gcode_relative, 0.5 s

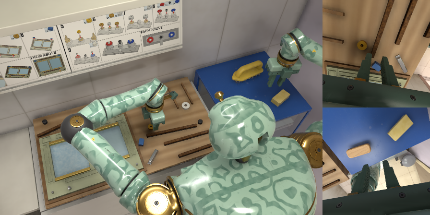R 400 -366 1060, 0 0 -100, -25 -97 0, 28. L 452 115 943, 0 1 -100, -100 2 0, 21. Base. Camera -158 325 1938, 55 -21 -81, -35 -94 1

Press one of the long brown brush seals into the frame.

T2 G91 G1 X-51.0 Y-112.7 Z-13.9 A0.1 B0.0 C-1.0 S20.8
